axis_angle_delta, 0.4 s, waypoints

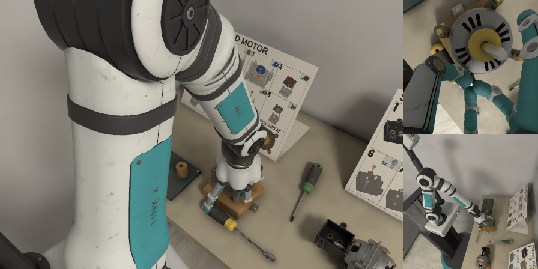R 403 178 121, 13 19 -97, 33 -93 -13, 6, tips 0 -11 133, 90 -29 145, 7 8 133, -7 10 134, -90 -29 145. Base. Camera 70 -178 817, 39 57 -73, 79 -61 -6

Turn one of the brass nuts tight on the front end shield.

position: 0.0 0.0 0.0; rotation: 0.13 0.19 -0.97 29.7; gripper: 0.0; thumb: 0.0 1.8 -1.7; index: 0.0 0.0 0.0; middle: -1.2 -1.2 -1.4; ring: 1.0 -1.6 -1.6; little: 0.1 0.1 0.0
base: 0.0 0.0 0.0
